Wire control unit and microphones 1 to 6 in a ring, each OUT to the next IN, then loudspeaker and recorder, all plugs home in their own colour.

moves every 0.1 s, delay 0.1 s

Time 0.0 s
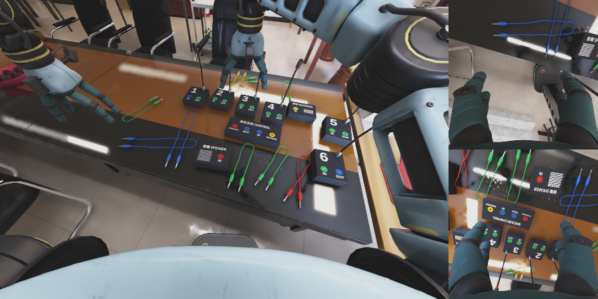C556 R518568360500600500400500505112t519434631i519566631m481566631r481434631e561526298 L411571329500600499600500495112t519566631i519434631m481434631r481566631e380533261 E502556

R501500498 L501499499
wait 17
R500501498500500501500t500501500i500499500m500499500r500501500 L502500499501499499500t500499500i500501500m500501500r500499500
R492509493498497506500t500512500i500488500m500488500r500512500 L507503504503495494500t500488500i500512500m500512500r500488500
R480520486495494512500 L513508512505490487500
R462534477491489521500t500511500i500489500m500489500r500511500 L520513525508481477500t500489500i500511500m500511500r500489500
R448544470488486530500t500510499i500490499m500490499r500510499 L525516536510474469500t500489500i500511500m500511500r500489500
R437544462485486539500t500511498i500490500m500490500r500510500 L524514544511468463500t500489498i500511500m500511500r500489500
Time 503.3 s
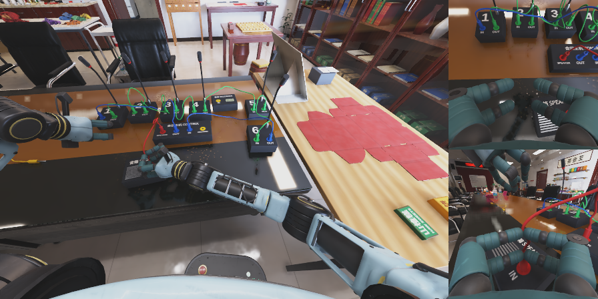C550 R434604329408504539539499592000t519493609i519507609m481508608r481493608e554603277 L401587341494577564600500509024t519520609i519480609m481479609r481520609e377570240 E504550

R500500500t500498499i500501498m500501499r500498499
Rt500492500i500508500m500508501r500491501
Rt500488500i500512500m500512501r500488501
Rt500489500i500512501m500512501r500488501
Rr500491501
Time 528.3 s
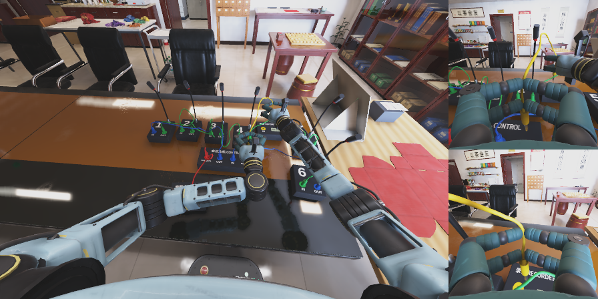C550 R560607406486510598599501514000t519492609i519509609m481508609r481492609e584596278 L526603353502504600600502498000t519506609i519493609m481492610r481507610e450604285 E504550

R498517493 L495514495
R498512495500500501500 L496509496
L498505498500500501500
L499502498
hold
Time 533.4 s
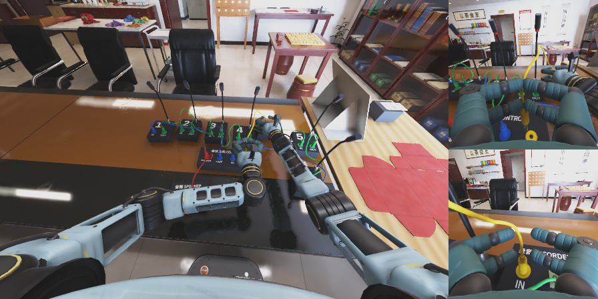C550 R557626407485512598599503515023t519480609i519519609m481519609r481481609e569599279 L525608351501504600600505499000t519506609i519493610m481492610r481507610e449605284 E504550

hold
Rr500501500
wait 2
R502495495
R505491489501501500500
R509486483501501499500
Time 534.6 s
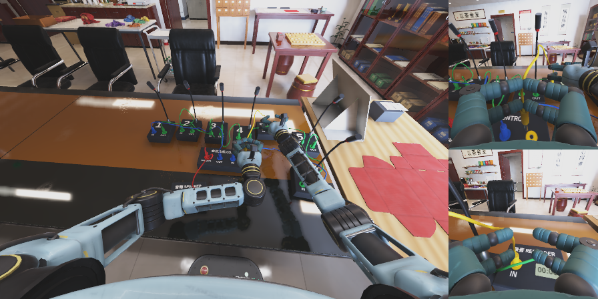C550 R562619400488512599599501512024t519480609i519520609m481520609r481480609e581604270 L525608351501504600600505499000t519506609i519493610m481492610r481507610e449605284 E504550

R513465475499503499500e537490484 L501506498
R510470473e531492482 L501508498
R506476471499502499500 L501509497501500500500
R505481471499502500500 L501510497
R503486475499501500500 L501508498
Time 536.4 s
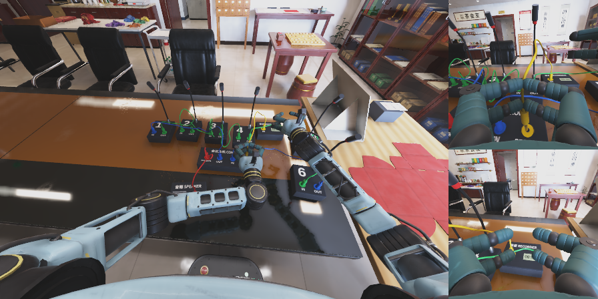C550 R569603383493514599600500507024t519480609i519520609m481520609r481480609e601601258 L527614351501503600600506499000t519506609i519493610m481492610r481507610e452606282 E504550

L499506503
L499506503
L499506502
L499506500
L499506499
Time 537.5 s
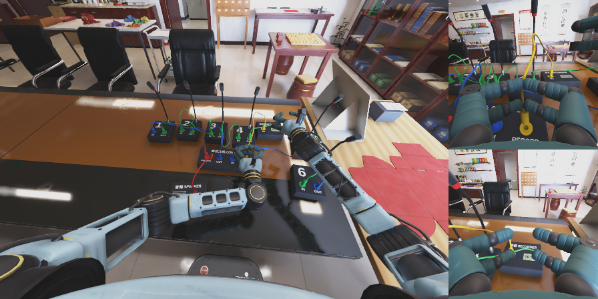C550 R569603383493514599600500507024t519480609i519520609m481520609r481480609e601601258 L528619352501503600600506499000t519506609i519493610m481492610r481507610e453606281 E504550

L500515499
L500517499i500507495e505500499
L500519499t500495496i500508494m500509493r500491494
L499519499t500494496i500509493m500510493r500490493
L499519500t500493495i500510492m500511491r500489492
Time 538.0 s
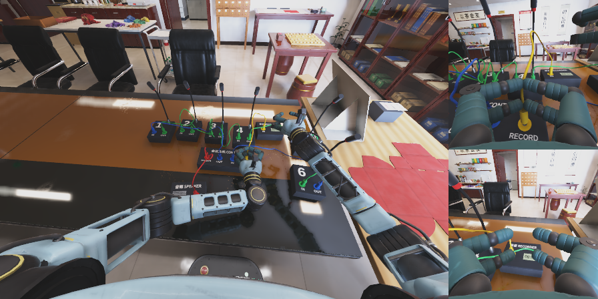C550 R569603383493514599600500507024t519480609i519520609m481520609r481480609e601601258 L528622353501502600600505499000t519506609i519493610m481492610r481507610e454606281 E504550

L499515499t500495496i500507494m500508494r500493494
Lt500497498i500505496m500505496r500495496
hold
L498507501
Lt500496497i500506496m500506496
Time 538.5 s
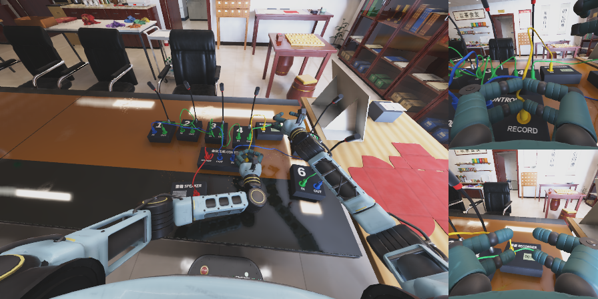C550 R569603384493514599600500507024t519480609i519520609m481520609r481480609e601601259 L529626353501502600600505499000t519505609i519493609m481493610r481507609e456607281 E504550

Li500507496m500507496r500494496
Li500507495m500508495r500493495
R499500500 Lt500495497i500508495
L498508501t500495496i500509494m500509494r500492494
L498510501t500494496
Lt500494495i500510493m500510493r500491493
Li500510492r500490493
L498505501t500493495i500511492m500511492r500490492
L498501501
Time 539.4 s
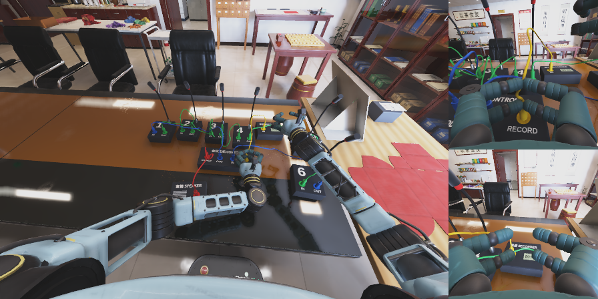C550 R569602384493514599600500507024t519480609i519520609m481520609r481480609e601601259 L529626353501502600600505499000t519505609i519493610m481492609r481507609e456607281 E504550

L497500501t500498496i500505494m500506494r500495494
Lt500507499i500495498m500496498r500505498
L498500500t500514500i500488500m500488500r500512500
Lt500514501i500486501m500486501r500514501
Lr500514502
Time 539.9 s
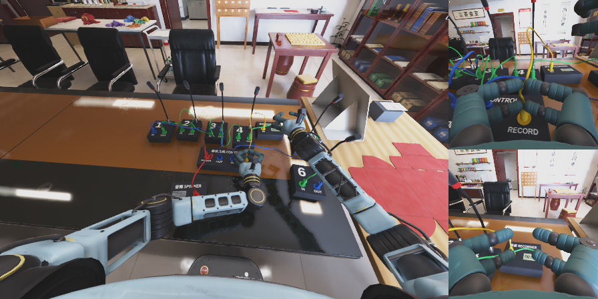C550 R569603383493514599600500507024t519480609i519520609m481520609r481480609e601601258 L528626352501503600600505499005t519511608i519490608m481490608r481510607e455607280 E504550

Lt500503500i500495500m500495500r500506501
hold
Lr500499500
hold
hold
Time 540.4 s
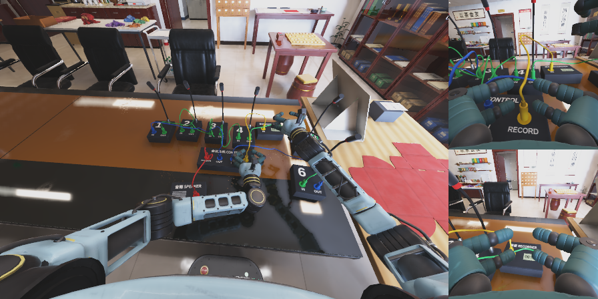C550 R569603383493514599600500507024t519480609i519520609m481520609r481480609e601601258 L528626352501503600600506499024t519520609i519480609m481480609r481521609e455607280 E504550

hold
hold
R497491493499502500500 L499498490
R494482486497504499500 L499495480
R492471477495506499500 L498491467e491506495
R489462471494507499500 L498485459501501499500
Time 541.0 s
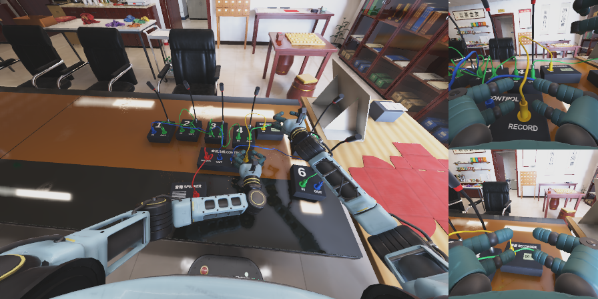C550 R568601381494515599600500506024t519480609i519520609m481520609r481480609e601600257 L528626350501503600600506499024t519520609i519480609m481480609r481520609e454608279 E504550

R488456465494508500500e509490503 L497477455502503497500
R487452462493509500500e506490507 L496468456503505496500
R487452461493509500500e503490510 L495462461504506496500
R488455463494508500500e499492513 L495460467505506496500
R490461469495507500500e497493514 L495463475505505497500
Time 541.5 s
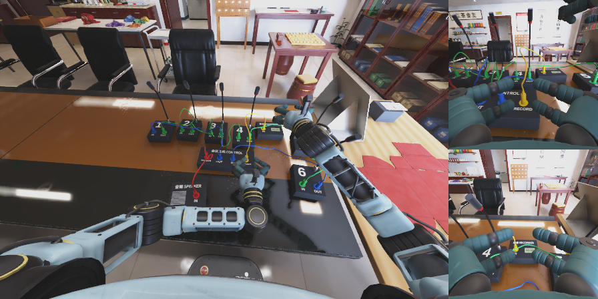C550 R564584369505524597600500495024t519480609i519520609m481520609r481480609e605597258 L527616334506501600600502494024t519520609i519480609m481480609r481520609e448610277 E504550

R493469475496506500500 L496469481505504498500
R495478482 L497477487
R496485488498503500500 L498485491
R497491493 L499491495
L499496497501500500500
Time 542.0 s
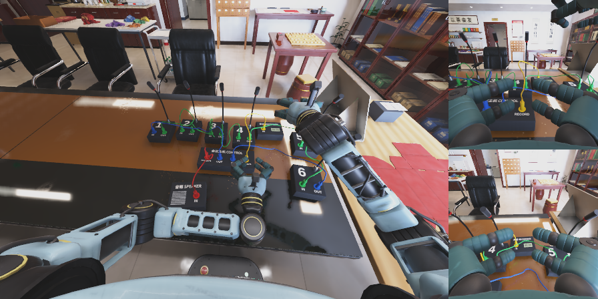C550 R562573359512529595599500487024t519480609i519520609m481520609r481480609e604595262 L526605327511496599599500489024t519520609i519480609m481480609r481520609e444610278 E504550

hold
hold
L499499499
hold
hold
Rt500492503i500508503m500508503r500492503 Lt500508503i500492503m500493503r500507503
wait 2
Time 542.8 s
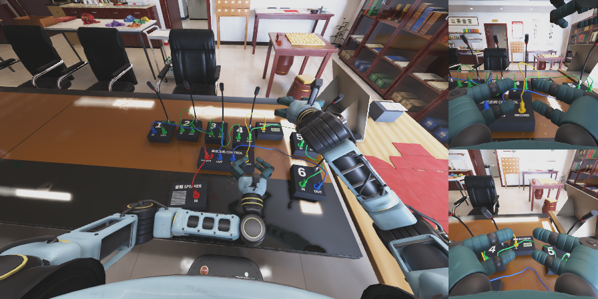C550 R562572359513529595599500487026t519479609i519521610m481521610r481479609e603595263 L526604326511495599599500489026t519521610i519479609m481479609r481521610e444610278 E504550

Rt500498501
hold
Lr500501500
hold
hold
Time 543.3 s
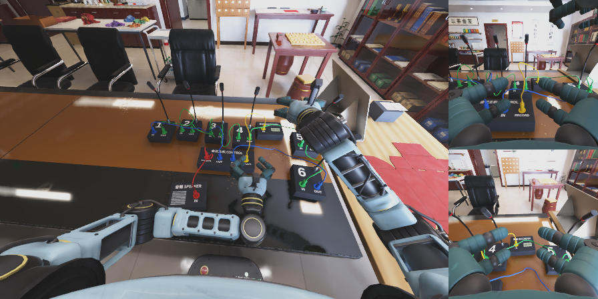C550 R562572359513529595599500487039t519472612i519528612m481528612r481473612e603595263 L526604326511495599599500489039t519528612i519472612m481473612r481527612e444610278 E504550

hold
hold
hold
hold
hold
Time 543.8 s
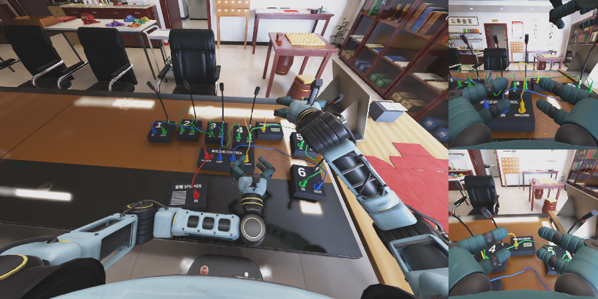C550 R562572359513529595599500487039t519472612i519528612m481528612r481473612e603595263 L526604326511495599599500489039t519528612i519472612m481473612r481528612e444610278 E504550

done
